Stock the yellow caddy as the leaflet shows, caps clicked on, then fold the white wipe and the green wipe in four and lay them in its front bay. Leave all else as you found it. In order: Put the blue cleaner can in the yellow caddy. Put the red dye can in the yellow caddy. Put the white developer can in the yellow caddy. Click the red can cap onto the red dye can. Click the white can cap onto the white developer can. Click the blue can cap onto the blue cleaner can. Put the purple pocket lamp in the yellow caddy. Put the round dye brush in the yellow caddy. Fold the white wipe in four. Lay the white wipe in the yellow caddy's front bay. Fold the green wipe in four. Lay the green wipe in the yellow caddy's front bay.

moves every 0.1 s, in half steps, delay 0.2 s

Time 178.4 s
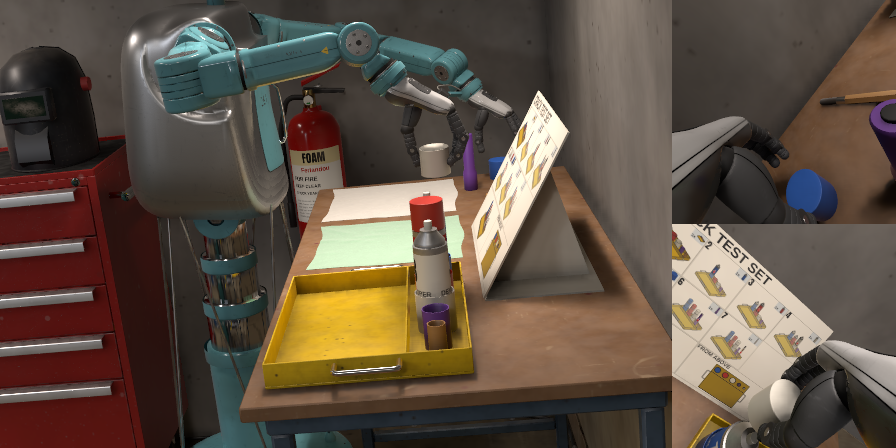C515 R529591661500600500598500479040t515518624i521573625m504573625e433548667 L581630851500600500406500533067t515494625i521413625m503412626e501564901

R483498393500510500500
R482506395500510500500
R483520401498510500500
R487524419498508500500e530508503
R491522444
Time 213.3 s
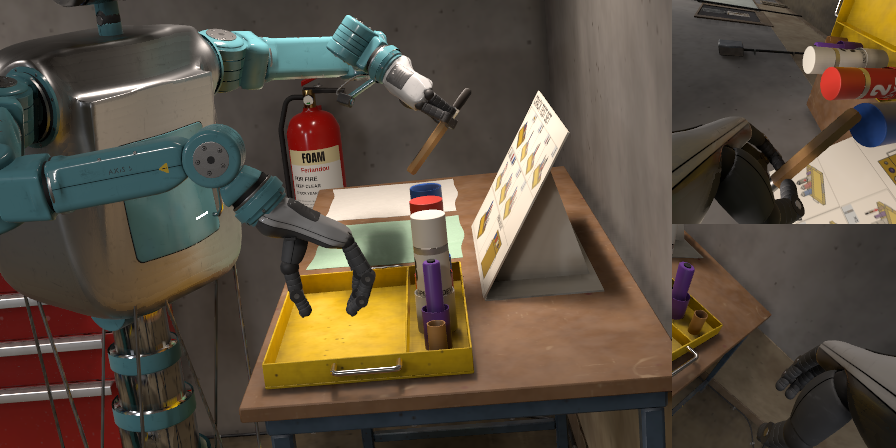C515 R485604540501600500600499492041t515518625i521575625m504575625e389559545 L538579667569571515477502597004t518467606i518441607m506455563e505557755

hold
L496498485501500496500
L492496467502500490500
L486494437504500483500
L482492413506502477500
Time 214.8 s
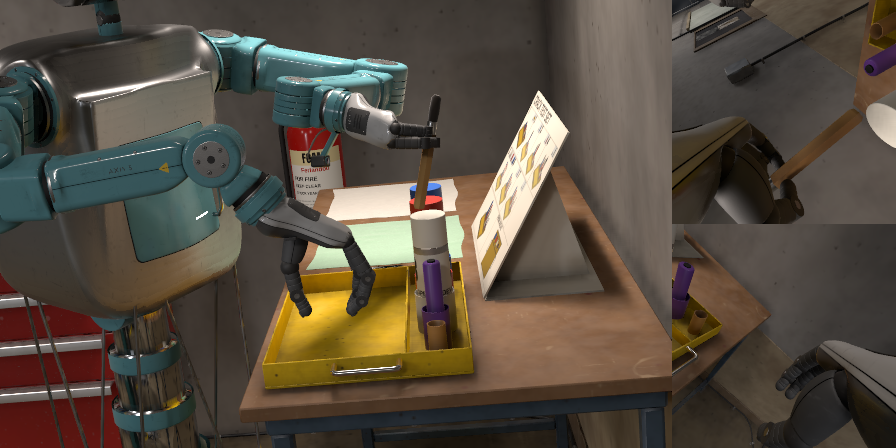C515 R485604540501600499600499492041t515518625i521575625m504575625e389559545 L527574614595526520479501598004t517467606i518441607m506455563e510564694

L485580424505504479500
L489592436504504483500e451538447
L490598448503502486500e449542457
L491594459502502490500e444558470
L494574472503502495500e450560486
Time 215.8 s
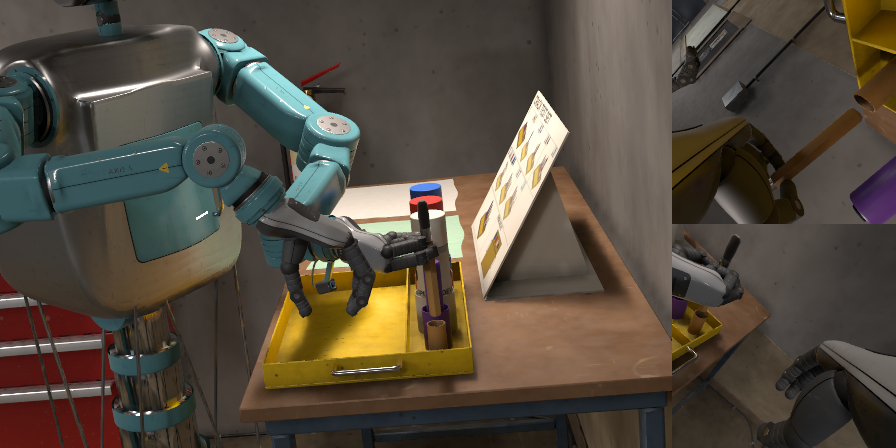C515 R485604540501600500600499492041t515518625i521575625m504575625e389559545 L522604587598499519481500598004t517467606i518441607m506455563e486583669

hold
hold
L502502500
hold
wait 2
L500504500498500501500
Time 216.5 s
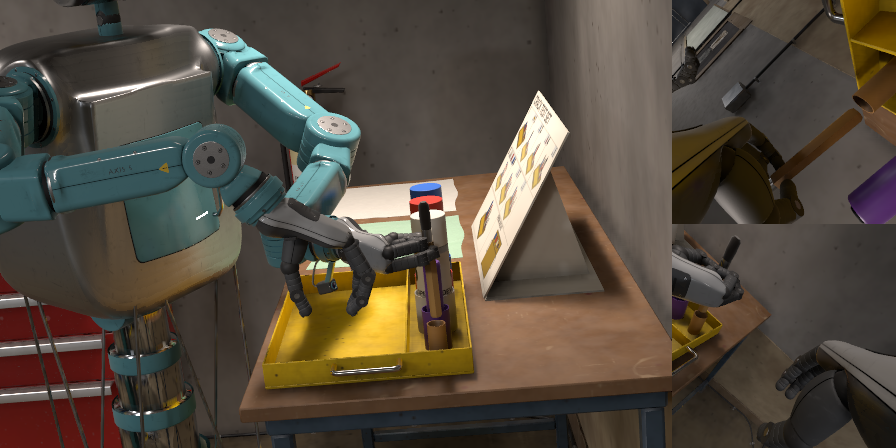C515 R485604540501600499600499492041t515518625i521575625m504575625e389559545 L522604587598500519481500598004t517467606i518441607m506455563e486583669

L500508500495500503500
L500516500495500503500
L500522500
L500522500
L500518500
Le493512502
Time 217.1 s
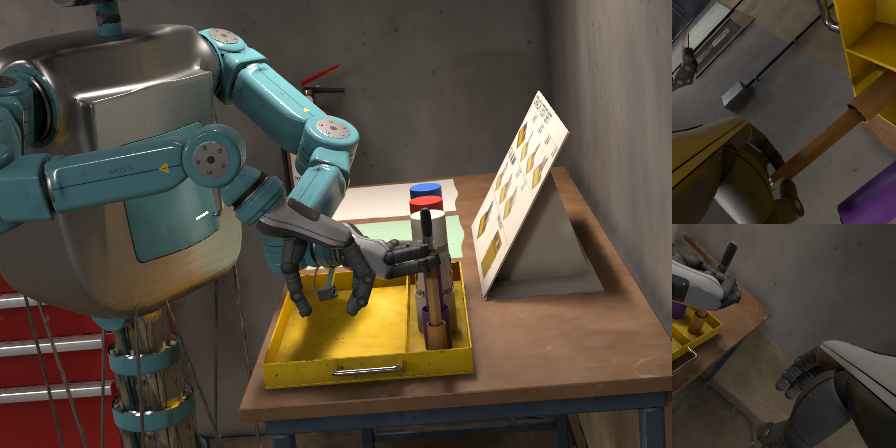C515 R485604540501600499600499492041t515518625i521575625m504575625e389559545 L522608587598502519481502598004t517467606i518441607m506455563e485585669

L500504500
hold
hold
L500512500
L500526500
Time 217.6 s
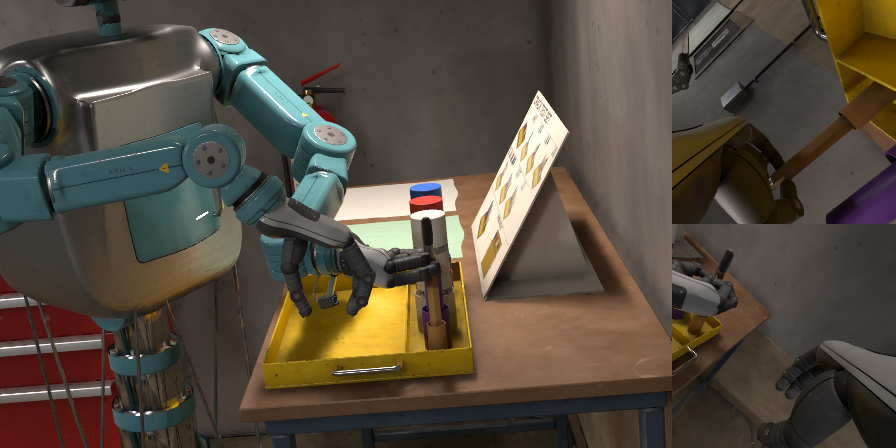C515 R485604540501600500600499492041t515518625i521575625m504575625e389559545 L522610587598502519481502598004t517467606i518441607m506455563e484586670

L500542500
L500552500t500494497i501506498
L500548500t500498499i500502500
L500534502t500501500i500499500
L498516500t500502500
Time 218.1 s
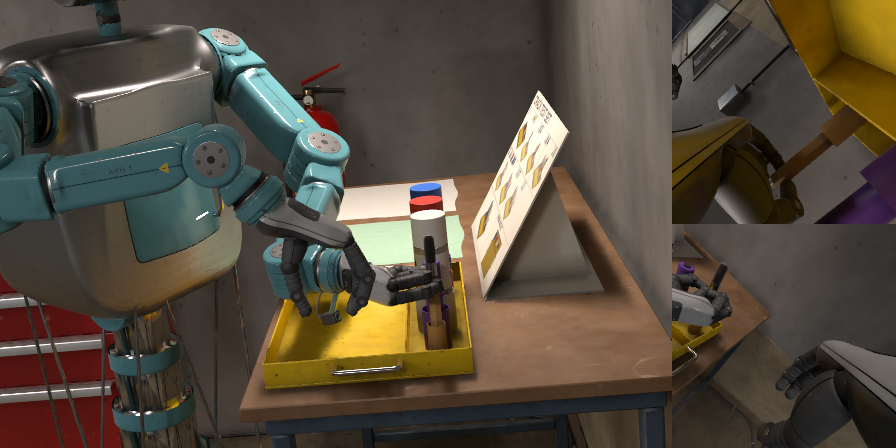C515 R485604540501600499600499492041t515518625i521575625m504575625e389559545 L522619587598502519481502598004t517467606i518441607m506455563e478590668

Lt500502500i500499499
L500502500t500503500i500498499
Lt500506500i499494500m500500502
Lt500507500i499491500m500501506
Li499493501m500502507
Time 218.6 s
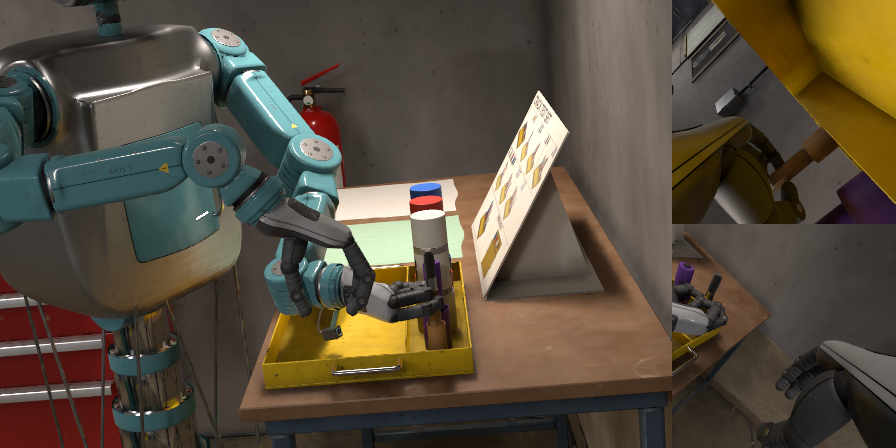C515 R485604540501600499600499492041t515518625i521575625m504575625e389559545 L522622587598502519481502598009t517470607i518438607m506455563e477591668

Lm500501507
R501498504500502500500t500495500i500506500m500505500 L492500498m500500505
R505492514500504500500t500490500i500511500m500511500 L481500495m500499504
R509480529500508500500i500509500m500509500 L464492495t499505500i499495500
R517468549500514500500 L451476496498500501500t498511504i498489504
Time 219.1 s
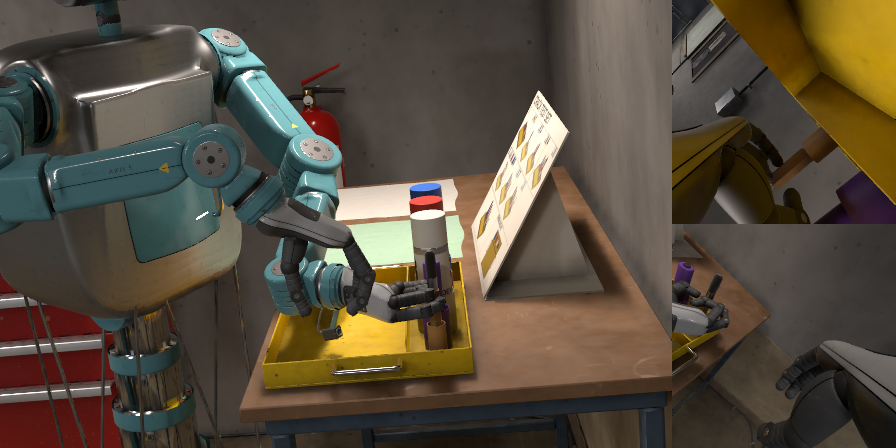C515 R485604540501600500600499492044t515517625i521576625m504576625e389559545 L522622587598502519481502598018t517477607i517430608m506457572e477591668

R522460563500520500500 L458450502497498505500t498513510i499489509
R523458565500522500500 L482422514496498509500
R519464556500518500500 L505406524495496511500t499504505i500495505
R515474539500512500500 L511404530495496511500t500502502
R507486522 L514416536492494515500t500501501
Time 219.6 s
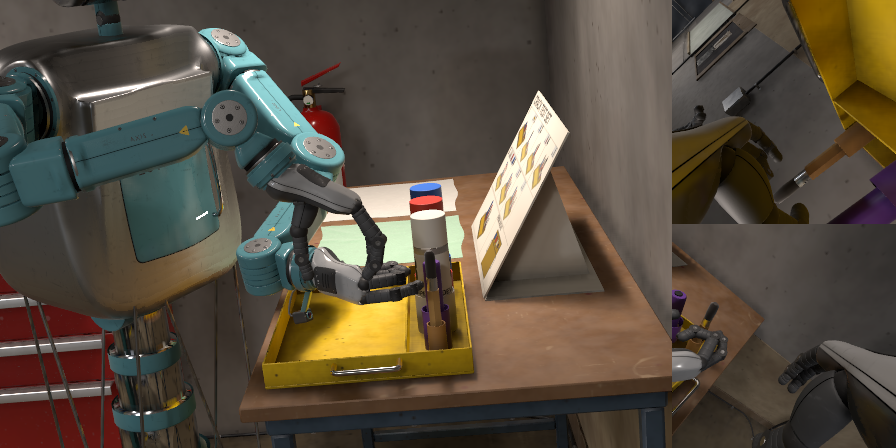C515 R490595554501600499597499477061t515509625i521585625m504585625e395556547 L513610588598507519481504598038t515490616i515417616m506456574e483588671

L517436549489492520500
L522458561488492526500
R502500500 L526472570487490530500e539498553
L527482575486490532500
L527488575484490533500
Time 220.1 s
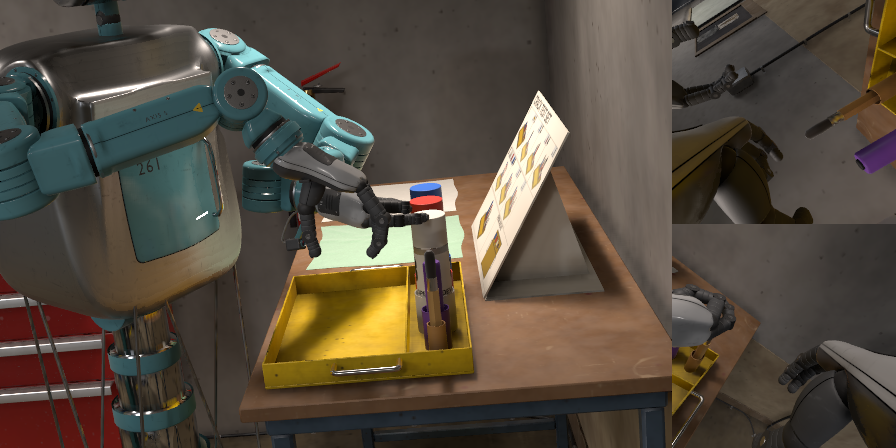C515 R491592558501600499596499473061t515509625i521585625m504585625e397555547 L516594599595524522476507597041t515491617i515415618m506456574e492586678

L527492575484490533500
L529492575486490532500
L528494573486490532500
L528496571486490532500
L523496559488492526500e514500553
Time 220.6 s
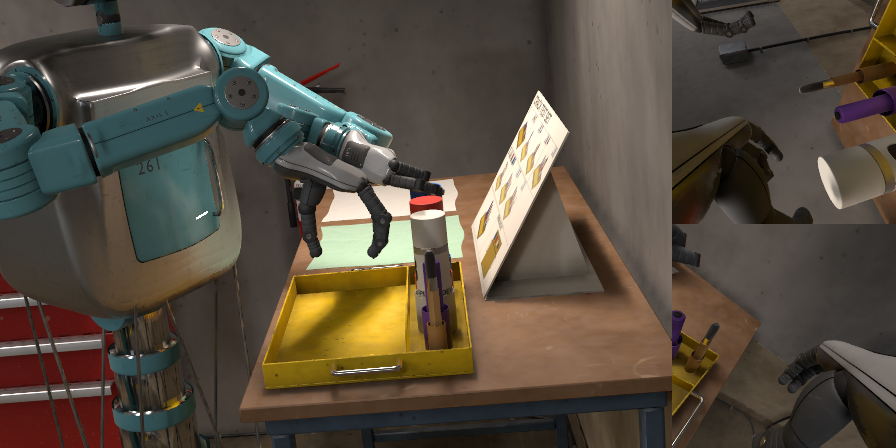C515 R491592558501600499596499473061t515509625i521585625m504585625e397555547 L524592621579556524464512593041t515491617i515415618m506456574e500588698

L514498543492494517500
L509498523496496509500
L504500509
hold
hold
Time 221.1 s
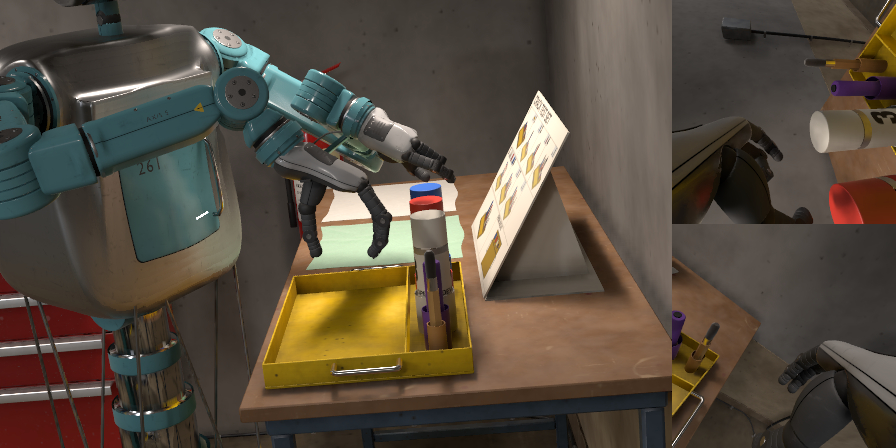C515 R491592558501600499596499473061t515509625i521585625m504585625e397555547 L528592632567571522457512590041t515491617i515415618m506456574e502589707

hold
B499502503
B498508510
B495516521
B492525533
B488532543
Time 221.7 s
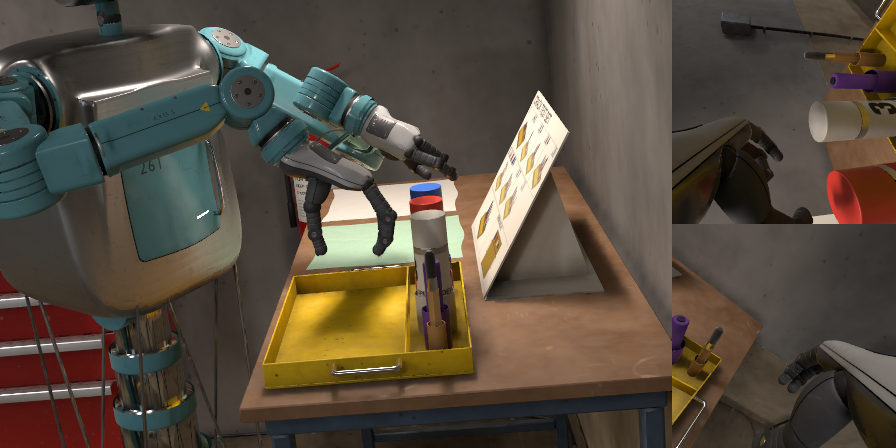C515 R496592564501600500597499476061t515509625i521585625m504585625e402555551 L530592639566571525454512588041t515491617i515415618m506456574e502589714

B486539552
B483545560
B481549567
B480552572
B479555575
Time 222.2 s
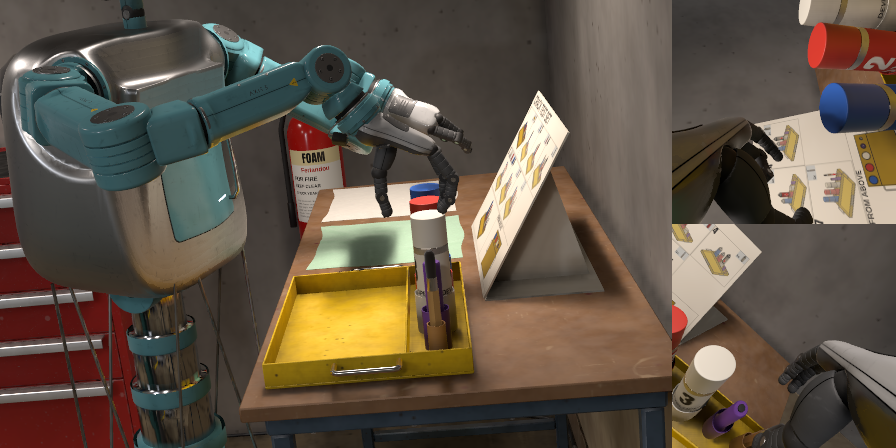C515 R521592611501600500600499497061t515509625i521585625m504585625e432555578 L539592692560571538437512577041t515491617i515415618m506456574e497589758

R498500500500502500500 B478556577
B478556577
B478554575
B480552571
B482548566
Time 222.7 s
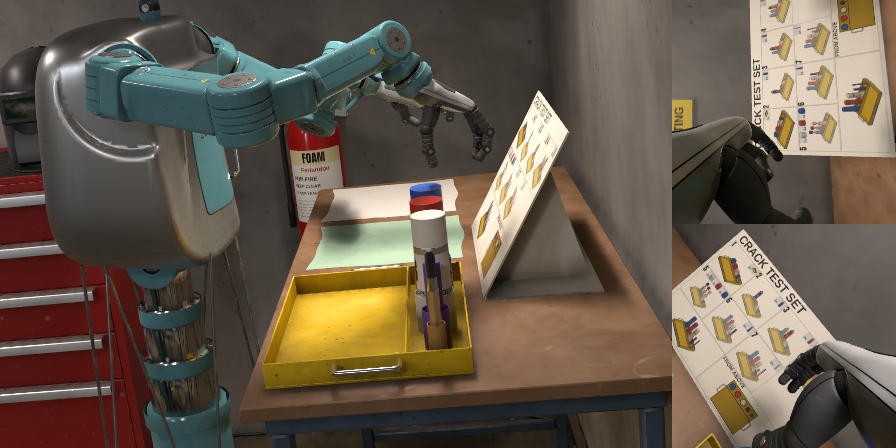C515 R539592676501600500597500522061t515509625i521585625m504585625e459555616 L535592759548571552419512558041t515491617i515415618m506456574e479589806

B484544560
B486538552
B488531543
B491524532
B495516521
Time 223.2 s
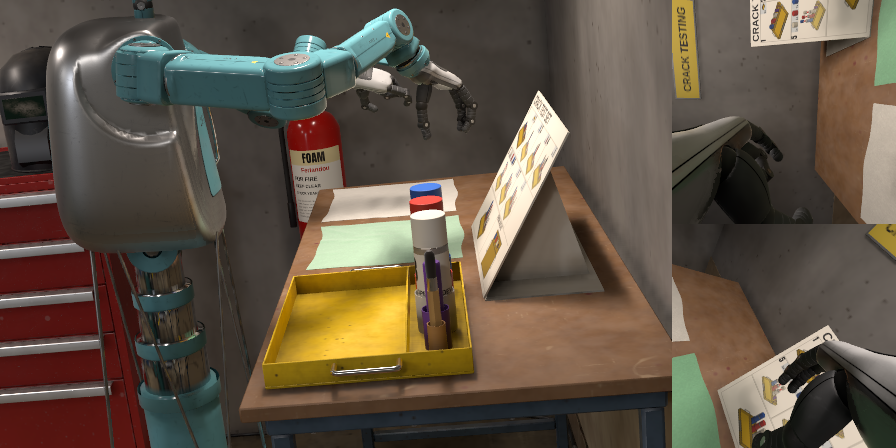C515 R539592735501600500590499544061t515509625i521585625m504585625e477555660 L517592814535571561408512538041t515491617i515415618m506456574e450589849

B498507510
hold
hold
hold
hold
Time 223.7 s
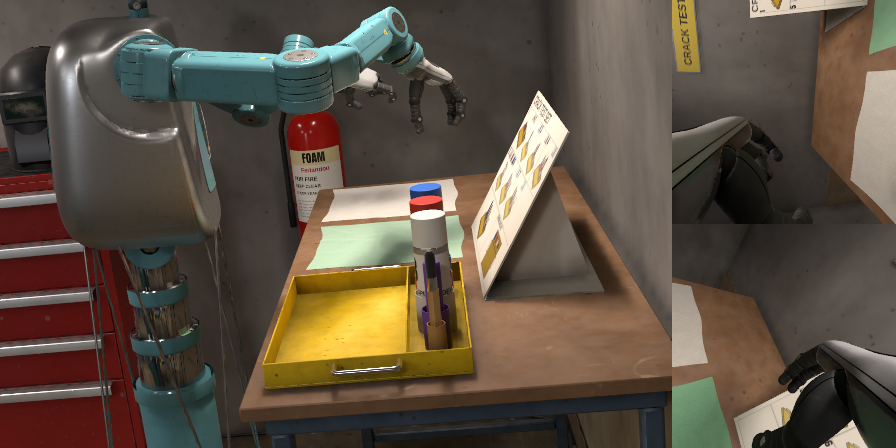C515 R538592748501600500587499549061t515509625i521585625m504585625e479555674 L511592826531571563406512533041t515491617i515415618m506456574e439589860

hold
hold
hold
Lt500501501i500498502m500500502
Lt501506504i501492505m499498516
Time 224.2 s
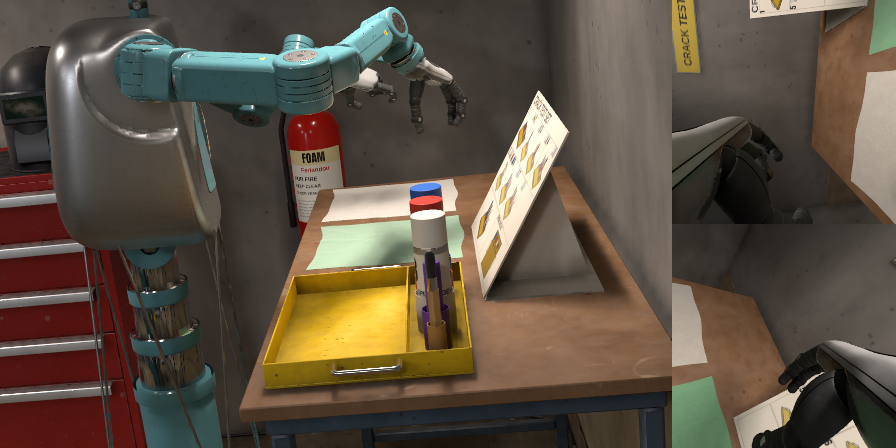C515 R538592748501600500587499549061t515509625i521585625m504585625e479555673 L511592826531571564406512532041t515491617i515415618m506456574e440589860

Lt503513506i504486507m498484537
Lt498515505i505485504m498451546
Lt498513502i505489501m499443532
Lt500508499m500461511
Lt501504499m500480500
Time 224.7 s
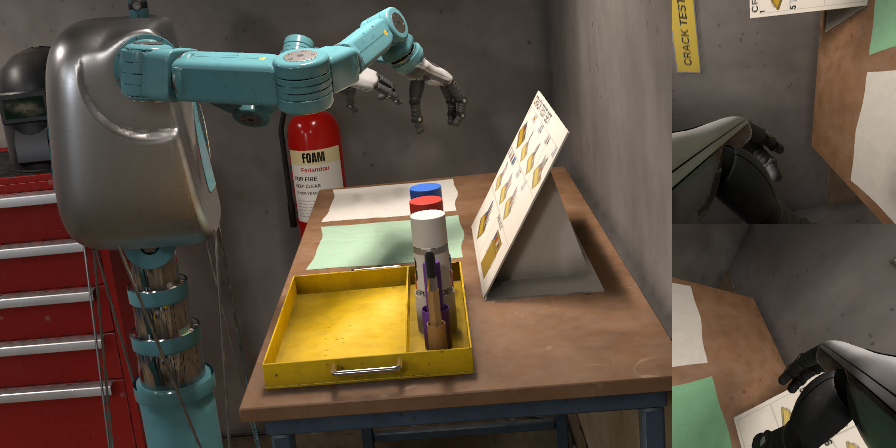C515 R538592748501600500587499549061t515509625i521585625m504585625e479555673 L511592826531571564406512532089t515509624i520395624m504414625e440589860

hold
Lm500495500
hold
hold
hold
hold
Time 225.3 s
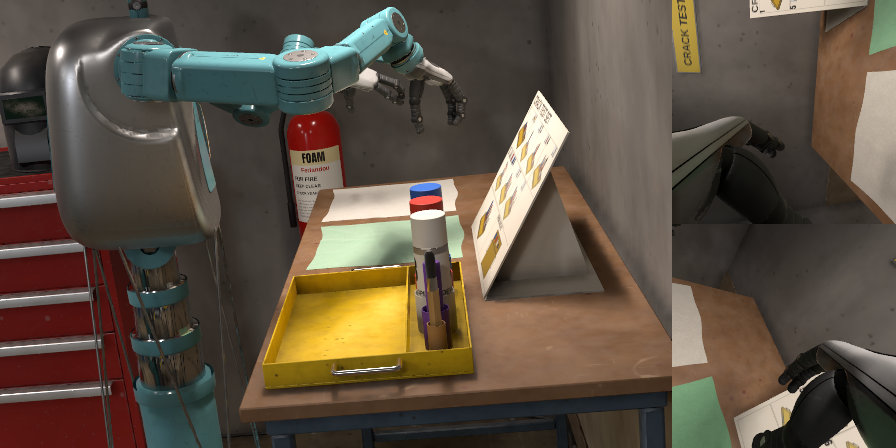C515 R538592748501600500587499549061t515509625i521585625m504585625e479555673 L511592826531571563406512532096t515512623i521396625m504394625e440589860

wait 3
R495508511500504500500 L502510509495498503500t500493502i500502501m500502500
R488520524500508500500 L504524517489498503500t500487502i500508501m500508500
R479540544500514500500 L508546533478496507500t500484501i500511500m500512500
R471554561500520500500 L511562546470492511500i500511500m500512500
R466564574500524500500 L514572553466490514500t499492499i500510499m500512500
R465566578500524500500 L513576555464490514500i500504500m500505500
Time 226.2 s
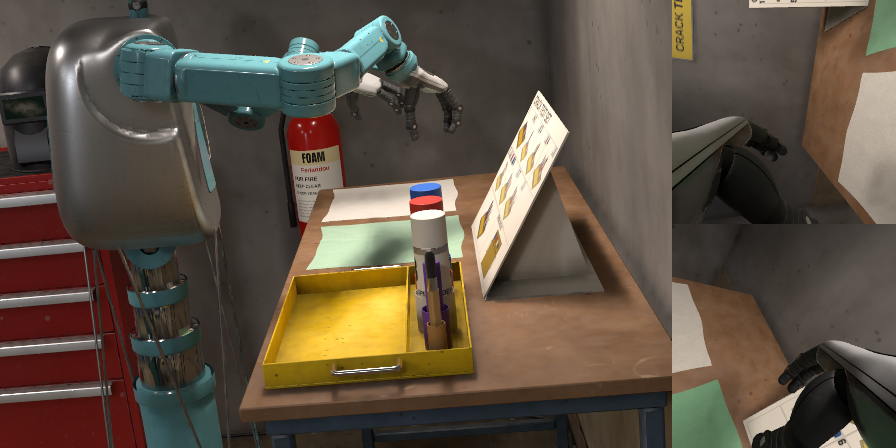C515 R534600756501600500592499540061t515509625i521585625m504585625e481559679 L512601832525581554405511528075t516496625i521408625m504405625e434592864

R463568577500524500500 L513576555464492512500t500497500i500504500m500505500
R463568577500526500500e507534582 L513576557464492512500t500496500m500501500
R463566577500526500500 L515576557464490512500t500492500i500505500m500502500
R465566578500526500500 L515576555464490512500t500499500i500501500
R463568577500526500500 L513576555464492512500t500503500m500502500
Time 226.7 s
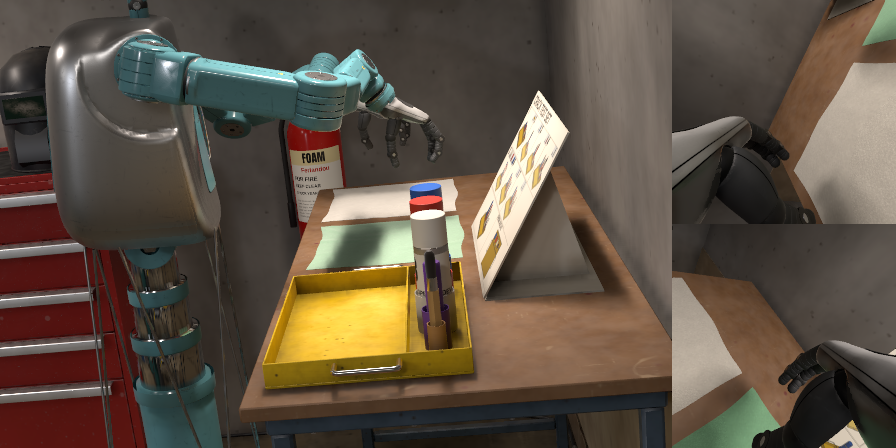C515 R525615774500600500598500521061t515509625i521585625m504585625e483567695 L515619844512595529402507517062t515490624i521415625m504412625e426595868

R463568575500524500500 L512572552466492512500
R464564573500524500500 L509556539473494508500i500499500
R467560568500522500500 L506534524485496504500
R475544552500516500500 L503516511493498502500
R484528533500510498500e480506547 L501504504
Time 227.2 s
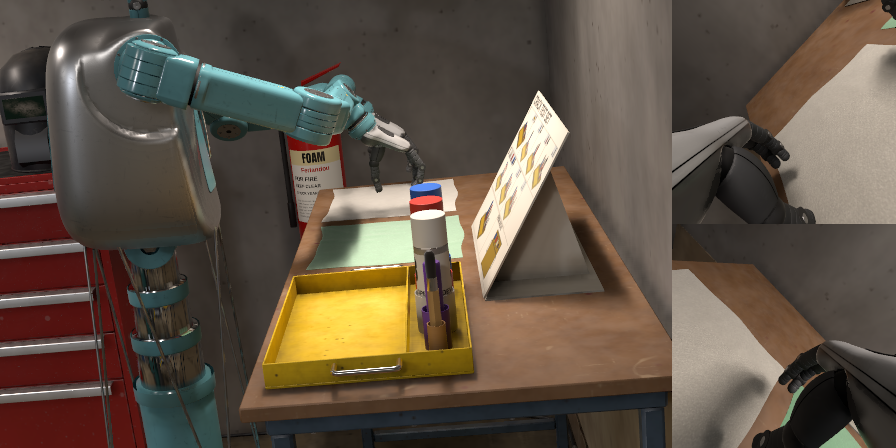C515 R515634796500600500600500496061t515509625i521585625m504585625e477579725 L517637855500600501400500509062t515492624i521415625m504414625e423596869

R492514517 L500500500
hold
hold
hold
hold
hold
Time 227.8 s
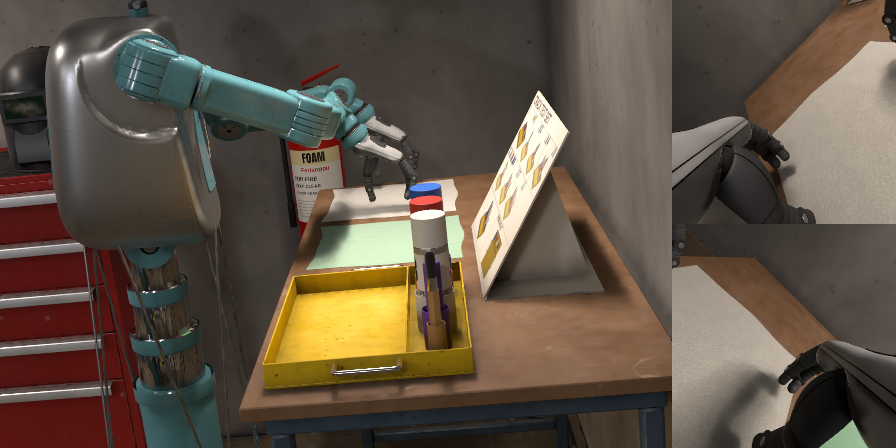C515 R513638801500600500600500492061t515509625i521585625m504585625e474580731 L518638856500600500400500509062t515492624i521415625m504414625e423596869

R500500498
R502500499 L500498498
R502500499
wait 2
R500514500500502500500 L500516500
R500528502 L501530502
R500536502500500502500 L501538502
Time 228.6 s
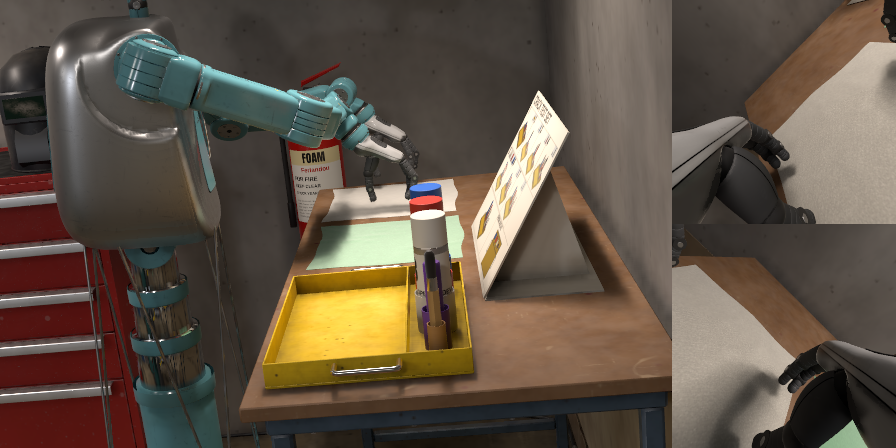C515 R513638800500600500600500492061t515509625i521585625m504585625e474580731 L518638855500600500400500509062t515492624i521415625m504414625e423596869

R501534502 L501534502
R500522502 L500524500
hold
hold
hold
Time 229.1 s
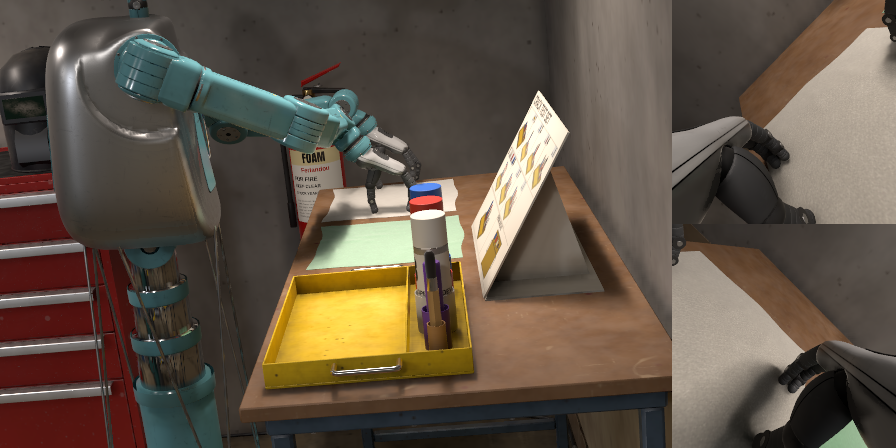C515 R513645801500600500600500491061t515509625i521585625m504585625e472582732 L518645856500600500400500509062t515492624i521415625m504415625e423598867

Rt500503500i500497500m501498501 Lt500496500i500503500m500503500
Rt500505500i500495500m500495501 Lt500494500i500505500m500505500
Rt500505500i500495500
Rt500504500i500495500m500495500 Lt500495500i500505500m500505500
Rt500504500i500495500m500495500 Lt500496500i500505500m500505500
Rt500504500i500495500m500495500 Lt500496500i500505500m500505500
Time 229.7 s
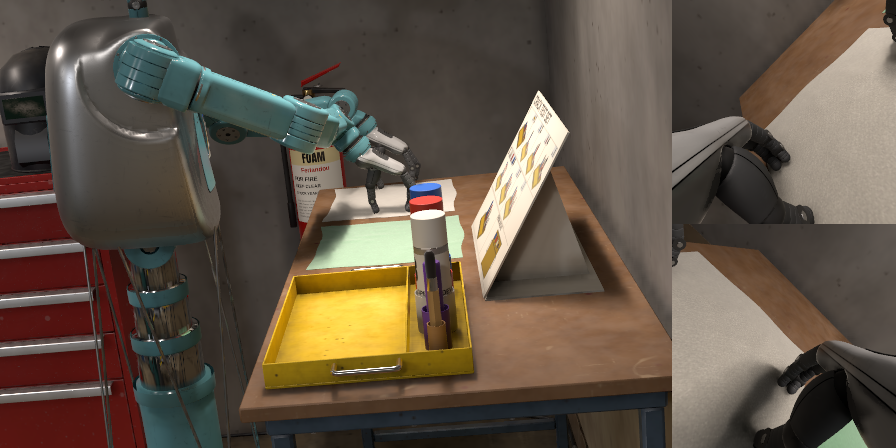C515 R513645801500600500600500491054t515512625i521581625m504582625e472583732 L518645856500600500400500509054t515488624i521418625m504419625e423598867

Rt500504500i500495500m500495500 Lt500496500i500505500m500504500
Rt500504500i500495500m500495500 Lt500496500i500505500m500504500
Rt500504500i500495500m500495500 Lt500496500i500505500m500504500
Rt500505500i500495500m500495500 L498506501t500496500i500505500m500504500
Rt500505500i500495500m500495500 Lt500496500i500505500m500504500
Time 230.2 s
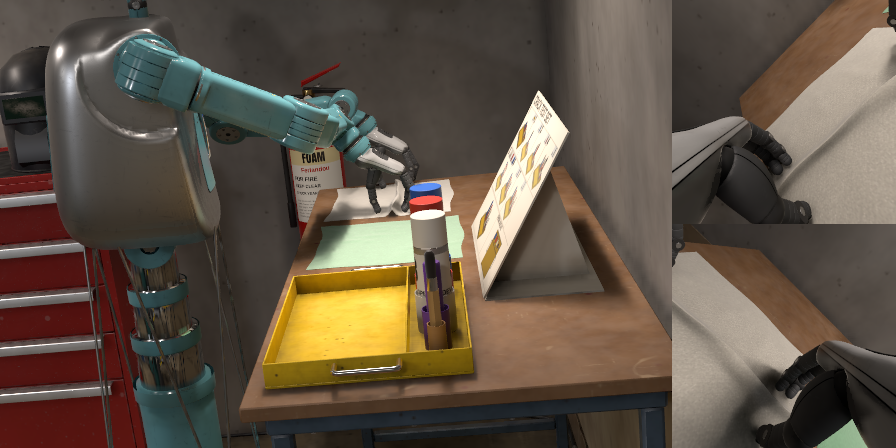C515 R513645801500600500600500491042t515517625i521573625m504575625e472583733 L518645856500600500400500509043t515483624i521424625m504426625e423598867

Rt500505500i500495500m500495500 Lt500496500i500505500m500504500
Rt500505500i500495500m500495500 Lt500496500i500505500m500504500
Rt500506500i500495500m500495500 Lt500496500i500505500m500504500
Rt500506500i500495500m500495500 Lt500496500i500506500m500504500
Rt500506500i500495500m500495500 Lt500495500i500506500m500504500
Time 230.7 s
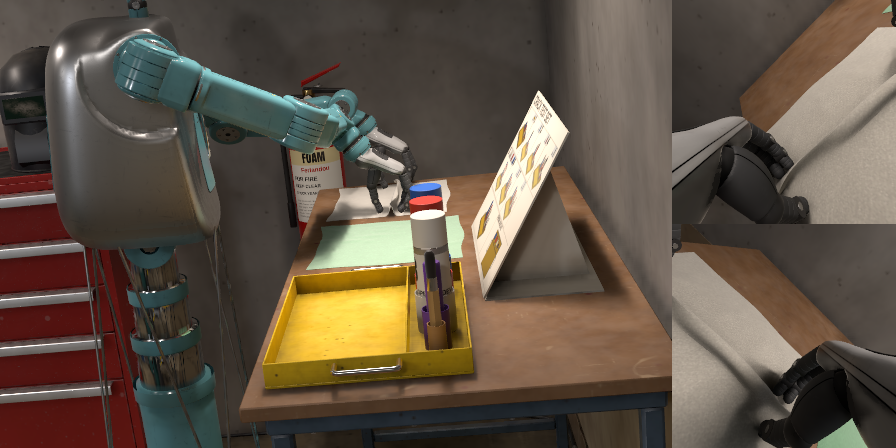C515 R513645801500600500600500491029t515522625i521566625m504567625e472583732 L518645856500600500400500509032t515478624i521431626m504432625e423598867

Rt500507500i500495500m500495500 Lt500495500i500506500m500504500
Rt500507500i500494500m500495500 Lt500495500i500506500m500504500
Rt500507499i500494500m500495500 Lt500495500i500506500m500504500
Rt500507499i500494500m500495500 Lt500495500i500506500m500504500
Rt500507500i500494500m500495500 Lt500495500i500506500m500504500
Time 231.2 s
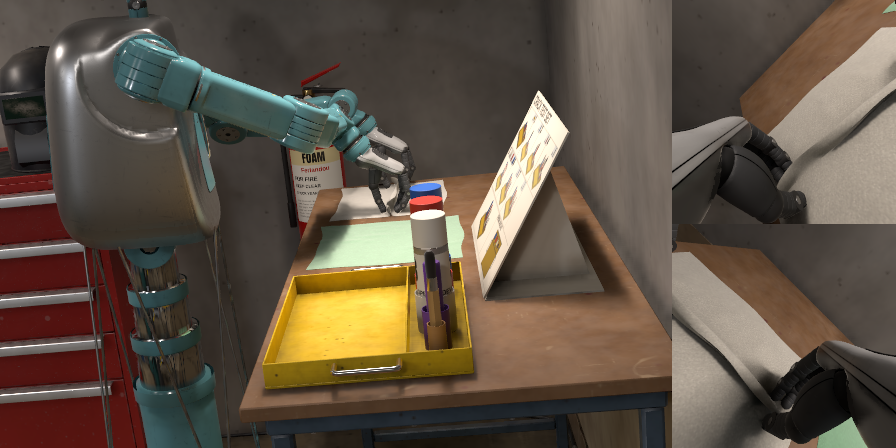C515 R513645801499600500600501491014t515530625i521558626m504559625e472583732 L518645856501600500400501509019t515472624i521439626m504438625e423598867

Rt500505500i500494499m500495500 Lt500495500i500507499m500504500
Rt500505500i500494498m500495500 Lt500495500i500507499m500504500
Rt500506500m500494500 Lt500495500i500506499m500504500
Rt500507500m500495500 Lt500494500i500505499m500505500
Rt501512496i499492497m501497498 Lt500494500m500505500
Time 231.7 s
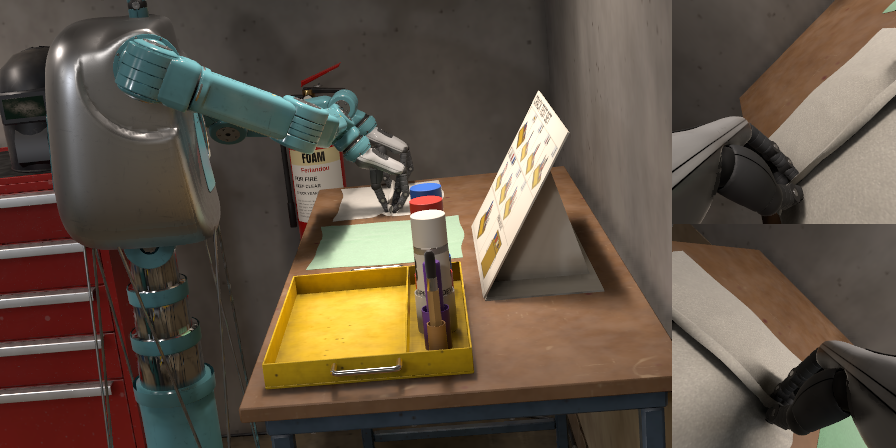C515 R513645801500600500600500491000t515537625i521551626m504551626e472582732 L518645856500600500400500509003t515465625i521449626m504445625e423598867

Rt502523491i498485494m501493496 Lt500492499m500505500
Rt504530486i497479491m501490494 Lt500494499m500505500
Lt501485495i499508497m500504498
Lt502475491i498515494m500507496
Lt503468486i497520491m501509494
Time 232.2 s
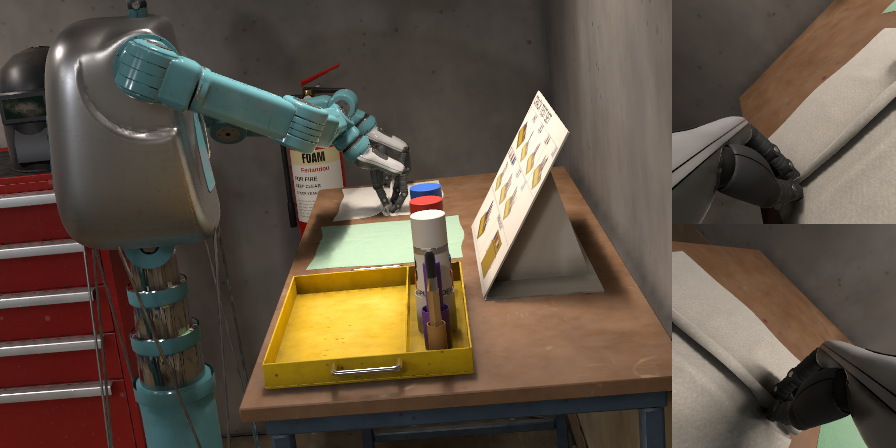C515 R513645801500600500600500491000t514540625i523548625m504549625e472582733 L518645856500600500400500509000t515464626i522449626m504450626e423598867

Rt505529487
Lt503467486
hold
R500502498 L498506501
R502496499 L500498500
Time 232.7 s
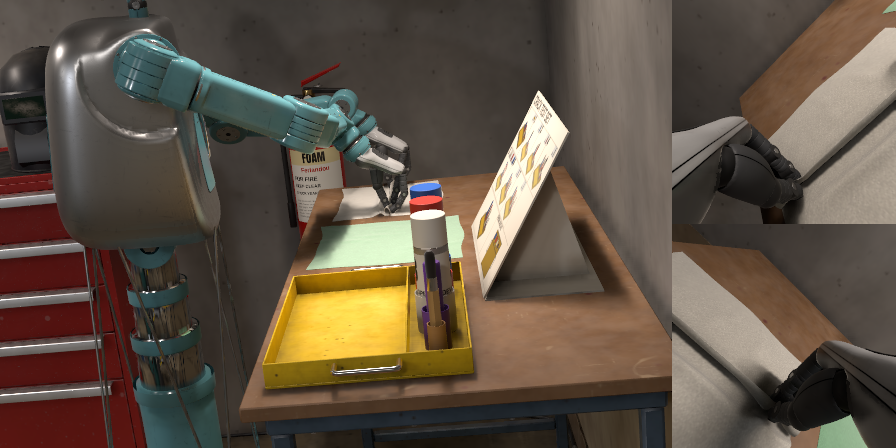C515 R513645801500600500600500491000t513540625i521548625m504549625e472583733 L518645856500600500400500509000t515463626i522450625m506451625e423598867

R504486499 L500488498500498500500
R508472502 L503474497
R507464504 L505464495
R505466505 L505466495
R505476503 L505476497
R503488503 L502486499
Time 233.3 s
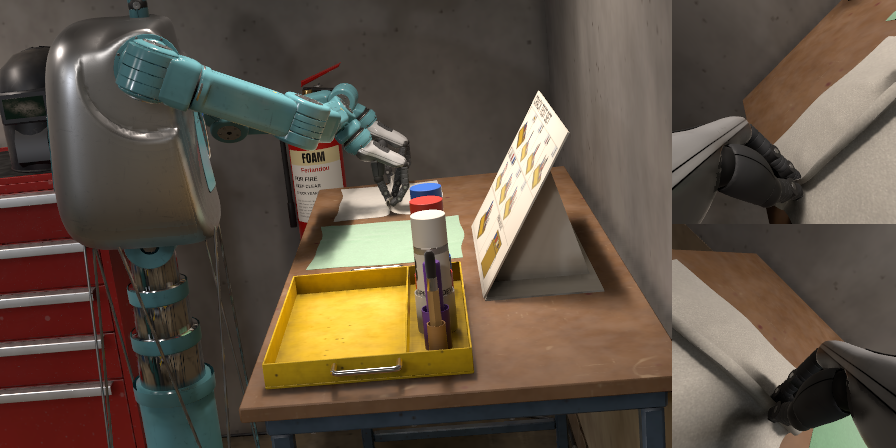C515 R514639801500600500600500491000t513540625i521548625m504549625e474580732 L519639855500600500400500508000t515463626i522450625m506451625e424596868

hold
hold
hold
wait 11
R504484499 L506486499
R513466499 L513466499
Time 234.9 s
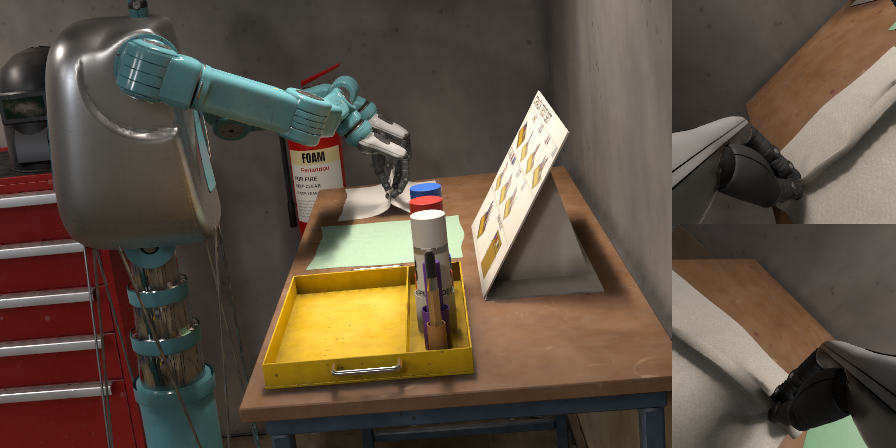C515 R515637802500600500600500491000t513540625i521548625m504549625e474579733 L519637855500600500400500508000t515463626i522450625m506451625e424596868

R523438497e519464496 L523438497
R530418497e527442498 L532416495
R538404497e527428498 L538404497
R544406496e522424501 L544406496
R559424496e513434507 L559422494
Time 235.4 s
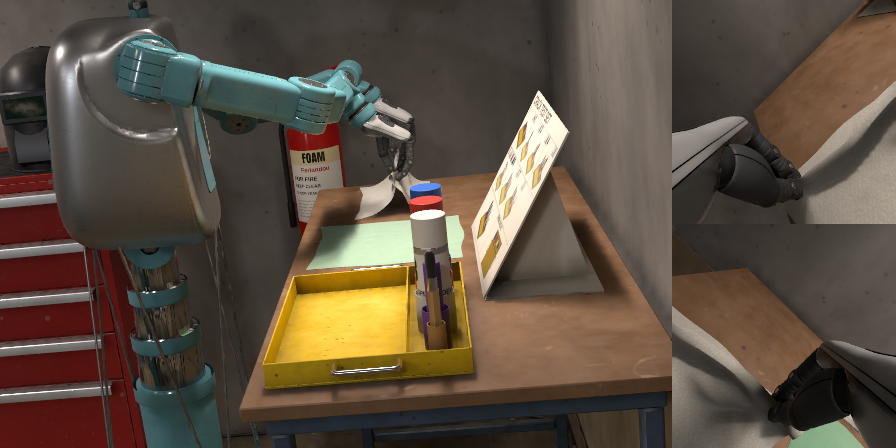C515 R520623801500600500600500491000t513540625i521548625m504549625e479568732 L525623854500600500400500508000t515463626i522450625m506451625e433589868

R571444495e504448517 L572444493
R565468495 L565468495
R542486496 L544488496
R504508499 L504510501
R470524503 L470526503
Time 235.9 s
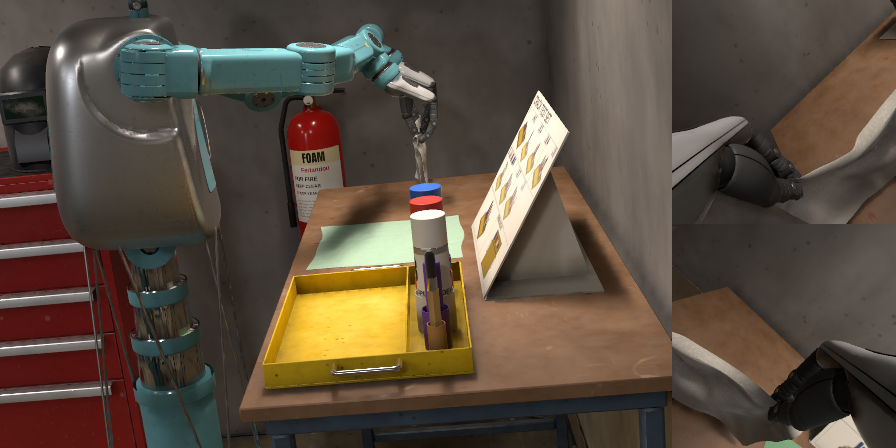C515 R535608800499600500600501491000t513540625i521548625m504549625e480557735 L540607853500600500400500508000t515463626i522450625m506451625e447577860

R447538506 L447538506
R437544505 L437542505
R435544505 L433544506
R435546505 L435544507e436534536
R437548505 L437546505
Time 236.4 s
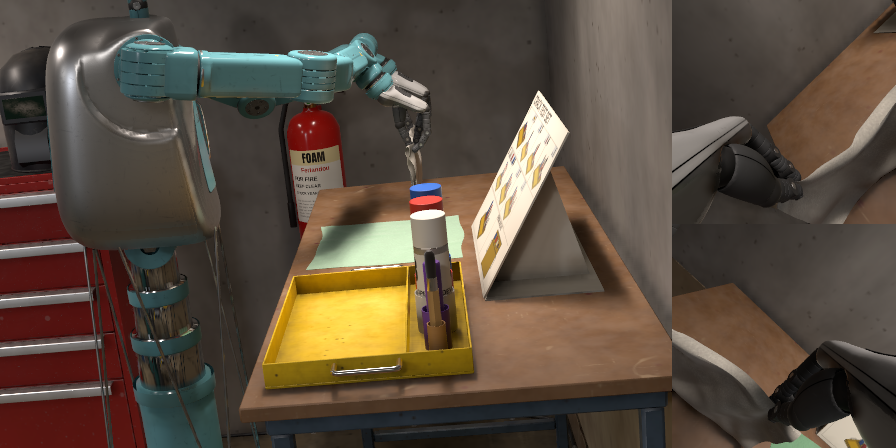C515 R527614801500600500600500491000t513540625i521548625m504549625e480562733 L531614854500600500400500508000t515463626i522450625m506451625e439585865

R437548505 L437550505
R437548505 L437550505
R439550506 L439552506
R439552506 L441552504
R439552506 L441552504
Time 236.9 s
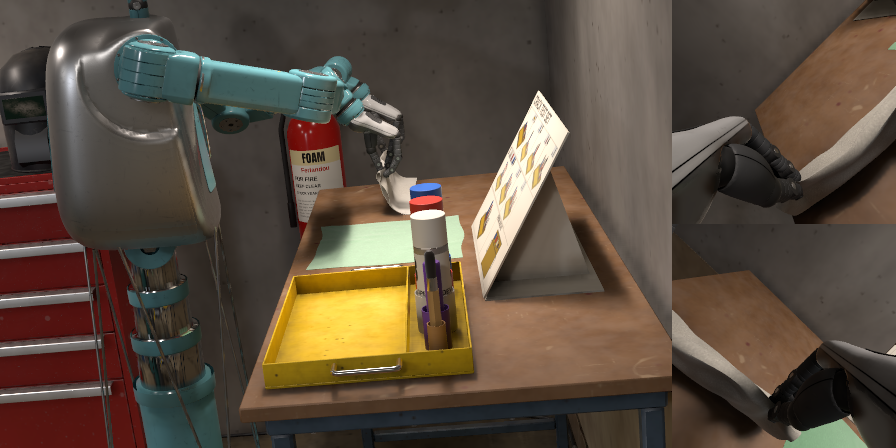C515 R508628802500600500600500491000t513540625i521548625m504549625e477572732 L513628855501600500400501508000t515463626i522450625m506451625e418595874

R441550504 L439550506
R441546504e471548507 L439546506
R443536505e471546507 L443536505
R447526506e477532509 L450526504
R458520504 L458520504
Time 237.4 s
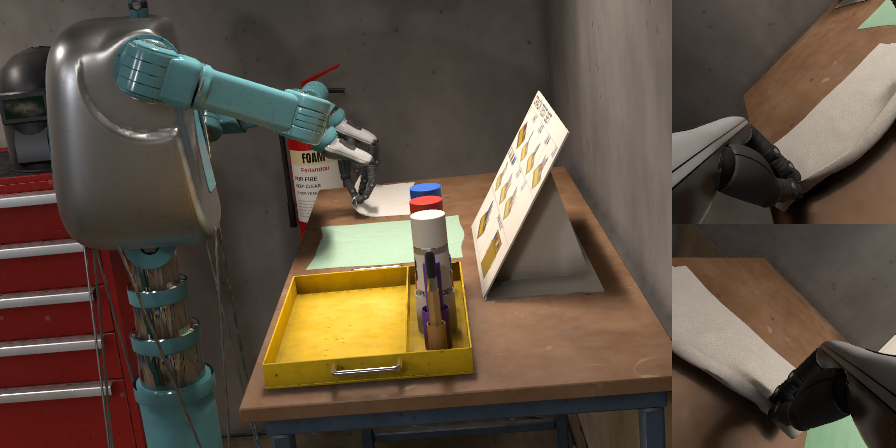C515 R494639803500600500600500491000t513540625i521548625m504549625e473581733 L499639856500600500400500508000t515463626i522450625m506451625e405597877

R467514502m501491495 L466514504t503468486
R479508501t504519491i499491495m501497497e489516503 L479508501t502478491i498511495m499502497
Rt503501497i500507500m500509499 Lt501496497i499495500m498491500
Rt502488499i500517500m500514500 Lt500509499i499485500m499486500
Rt502485500i499518500m500517500 Lt500513500i499481501m499484501
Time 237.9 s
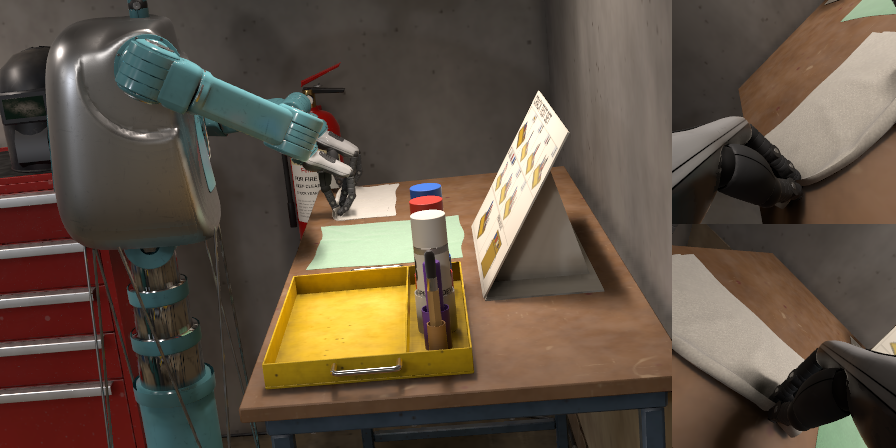C515 R484644804500600500600500491000t513540624i522549625m504550625e468587734 L489644857500600500400500508000t515462625i522449626m505449625e395597880

Ri499514500m500512501 Lt500513500i500486499
Rt500495501i499505501m500505501 Lt500506500i500495499m500495500
Ri500501500 Lt500501500i500500499
Ri500499500
hold
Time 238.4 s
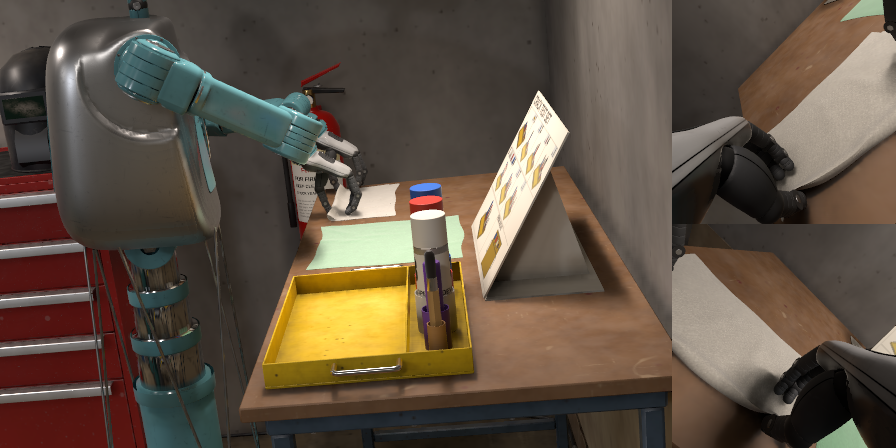C515 R484644804500600500600500491027t515526624i521568625m504568625e468587734 L489644857500600500400500508027t515474624i521432625m504432625e395597880

hold
R496486501 L496486501
R494470501 L494472501
R504452501 L506452499500502500500
R519446498500498500500t500498500i500502500m500502500 L521442497500504500500t500503500i500497501m500497501
R523456506500490500500t500492500i500508500m500508500 L527454490500512500500t500509500i500492501m500492501
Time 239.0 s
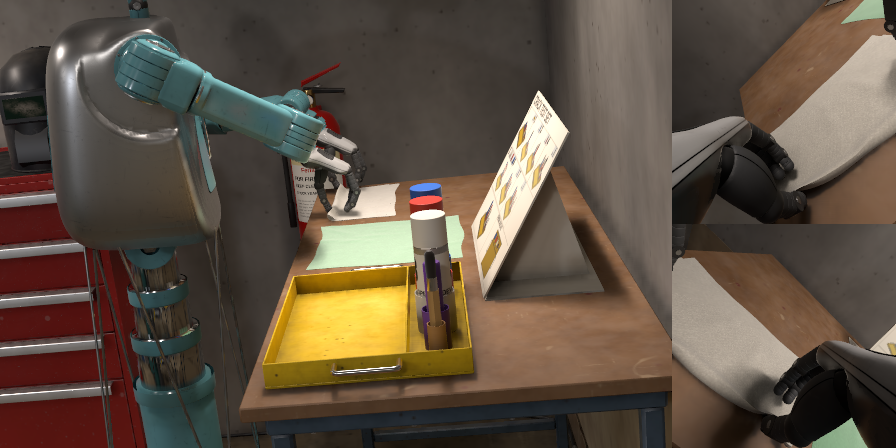C515 R483640805500600500600500491026t515526625i521567625m504568626e469586734 L488640857500600500400500508026t515474625i521432625m504432625e395595882

R516474512500480500500t500487500i500513500m500513500 L523476483500520502500t500514500i500487500m500487500
R504490519500470500500t500488499i500512500m500512499 L519492480498530500500t500512500i500489500m500489500
R499498522500464500500 L516500477498536500500
R498502524500462500500t500496500m500503500e512484493 L516502477500540500500
R498502524500460500500 L514502477500540500500
